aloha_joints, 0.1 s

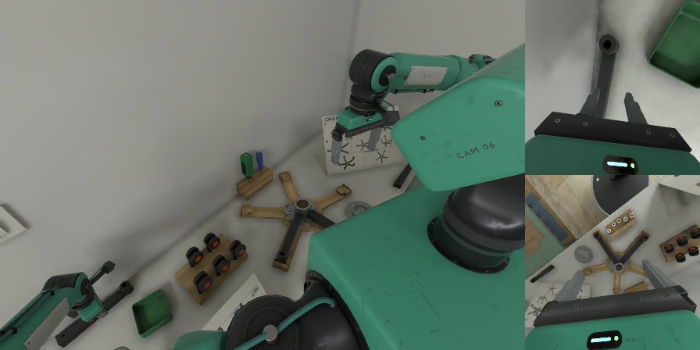R joints 109 42 -76 128 -62 102 -89, 381 -141 468, 0 -1 -100, 0 100 -1, 110. L joints 85 83 -117 90 79 -46 -52, 506 648 82, 25 10 -96, -88 -40 -27, 47. Torso joints 690. Base. Camera -2 282 852, 70 -29 -65, -42 -90 -5
[1.492, 1.451, -2.034, 1.570, 1.374, -0.800, -0.907, 0.43, 1.896, 0.730, -1.324, 2.229, -1.088, 1.780, -1.561, 1.00, 0.690, 0.000, 0.000, 0.000]

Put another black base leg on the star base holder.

[1.462, 1.447, -2.024, 1.477, 1.439, -0.749, -1.030, 0.43, 1.896, 0.731, -1.324, 2.230, -1.087, 1.781, -1.561, 1.00, 0.690, 0.000, 0.000, 0.000]
